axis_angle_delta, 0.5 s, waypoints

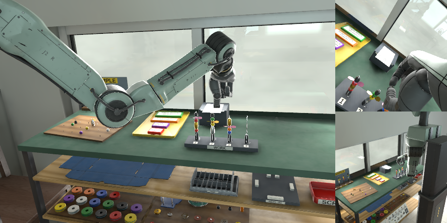R 580 -410 150, 5 2 -100, 100 7 5, 0, tips 22 43 129, 24 68 131, 8 53 80, -13 50 71. Base. Camera -364 -591 466, 88 35 -32, 35 -94 -6

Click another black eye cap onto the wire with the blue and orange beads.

position: -0.3 -4.4 -0.7; rotation: -0.91 -0.41 -0.08 0.6; gripper: 0.1; thumb: 0.1 0.3 -0.1; index: 0.1 -0.3 -0.2; middle: 0.0 0.0 0.0; ring: 0.0 0.0 0.0
base: 0.0 0.0 0.0
